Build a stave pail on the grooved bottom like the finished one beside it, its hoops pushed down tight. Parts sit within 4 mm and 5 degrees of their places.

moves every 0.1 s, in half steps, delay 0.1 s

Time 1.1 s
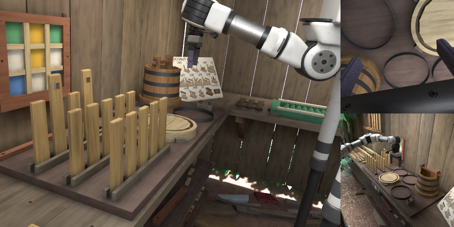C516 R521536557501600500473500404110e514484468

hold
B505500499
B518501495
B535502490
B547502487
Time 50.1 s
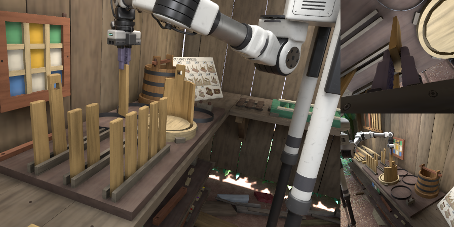C516 R457537500503600504562495578012e495485417

R562500581500432500500
R560498582500432500500e487480553
R560498582500432500500e484488557
R562500583502434500500e477508564
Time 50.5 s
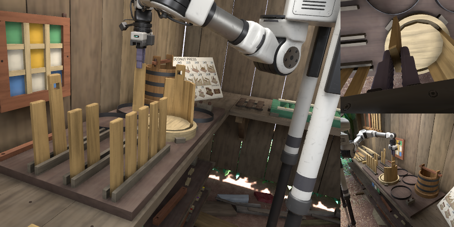C516 R471537519501600504511495599012e492479431

R560500580502434500500e481502566
R553500574502440500500e485500565
R546502563500450500500e486510561
R535512548500460500500e487518549
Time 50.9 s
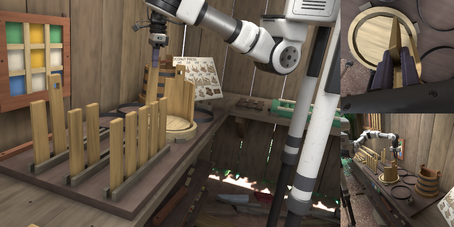C516 R483537535498600505468495594012e488480444

R524522537500470500500
R516530522500484500500
R507534509502494500500
R502522500502498500500
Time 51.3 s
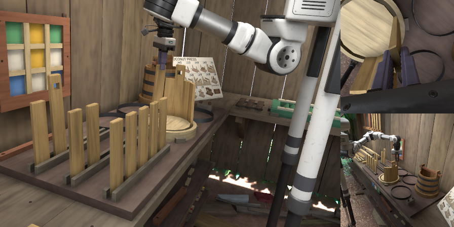C516 R488542542498600504451495587012e487483450

R498508498
hold
hold
R500500500
R502504500
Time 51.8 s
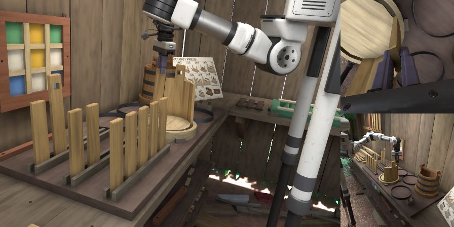C516 R488544542498600505451495587012e486483449

R502508500
R504510500
R502510500
R502510500
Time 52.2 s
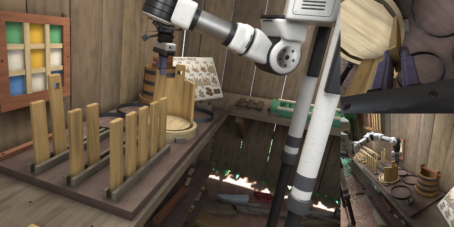C516 R489546542498600505451495587012e486484450

R502512500
R502512500
R502510500
R500510500
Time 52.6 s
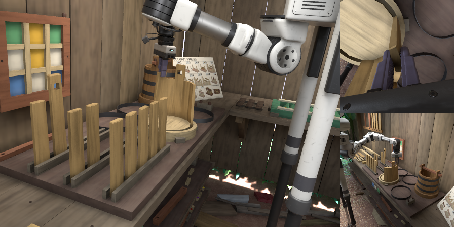C516 R489548542498600505451495587012e486485450

R500510500
R500512502
R500510502
R500510500
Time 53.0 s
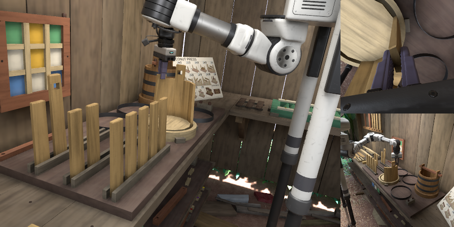C516 R489551542497600504451495587012e486486450

R500510500
R500512500
R500512500
R500510500
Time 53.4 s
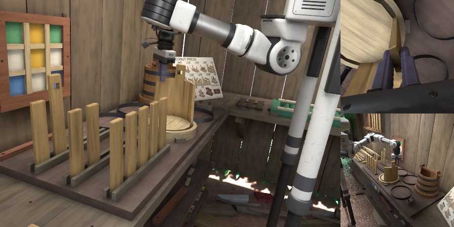C516 R489553542498600505451495587012e485487450

R500510500
hold
hold
R500500500
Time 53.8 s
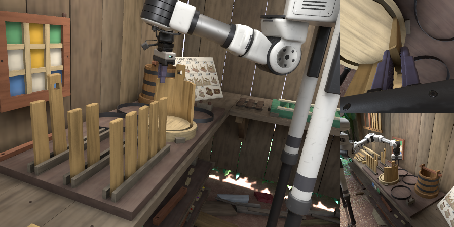C516 R489554542497600505451495587012e485487450

hold
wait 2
R500500500500500500521
hold
hold
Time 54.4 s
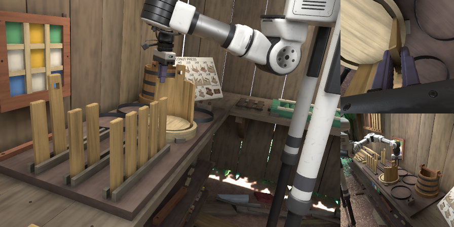C516 R489554542498600505451495587016e485487450

hold
hold
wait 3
R500492500
R500474500
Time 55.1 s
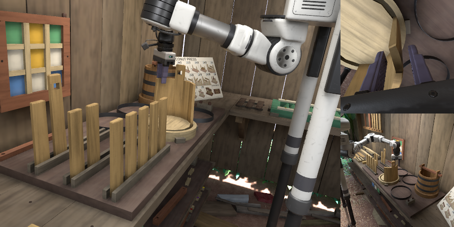C516 R489554542498600505451495587033e485487450

R499458494500506500500
R494454479498522500500
R486460460498536500500
R475478433500548500500
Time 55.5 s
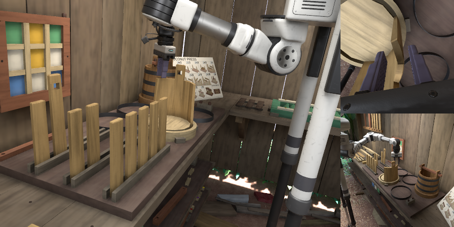C516 R488547541498600505457495590033e486484448

R465490410500556498500
R460496394500562498500
R459498389498564500500
R457498389498564500500e530532401
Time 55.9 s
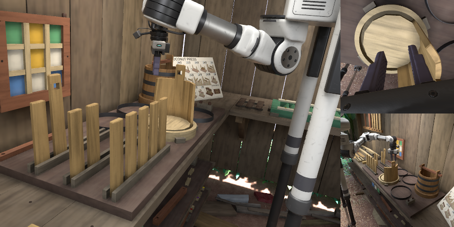C516 R481543520500600506500494600033e491488425

R457498389498566500500e533536409
R457498387500566500500
R459498387500564500500
R459498387498564500500
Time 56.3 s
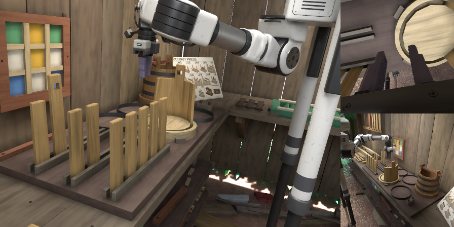C516 R472543497502600505545494589033e499495407

R457498389498566500500
R457498389498566498500
R459498387498566498500e547492448
R457496387500564500500e547484454
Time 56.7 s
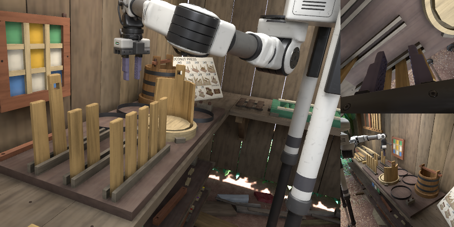C516 R463542473505600503581494559033e508498394

R457496387500564500500e544480462
R457498389500566500500e541480468
R457498389498566500500
R459496391498564500500
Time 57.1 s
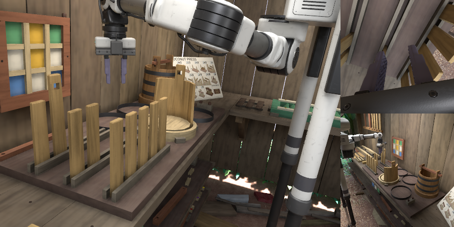C516 R454542450505600501599495516033e517495387

R464504402500560500500e524488484
R471514425500552500500e521482488
R481524450500544500500
R488532475500534500500
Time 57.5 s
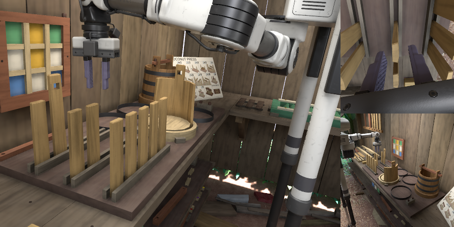C516 R447543431505600499597495476033e520494384

R495532489500522500500
R498520498498510502500
hold
hold
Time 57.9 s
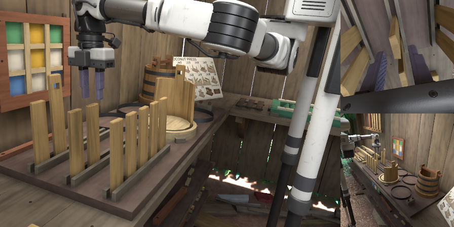C516 R446549429505600498593495463033e520496384

R500498500500500500500
R500506500
R500526500
R500542500502498500500
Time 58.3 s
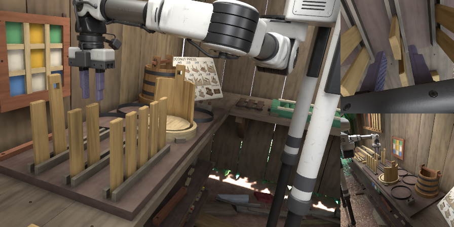C516 R446551429505600498593495463033e520497384

R498542500
R500530500
R500514502
hold
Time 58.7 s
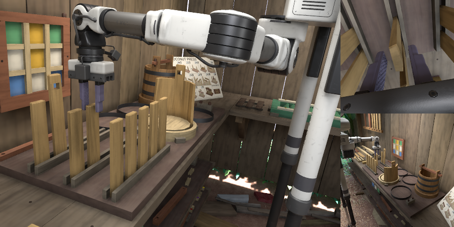C516 R446557429505600499593495464033e520500383

hold
R500500500500500500467
hold
hold
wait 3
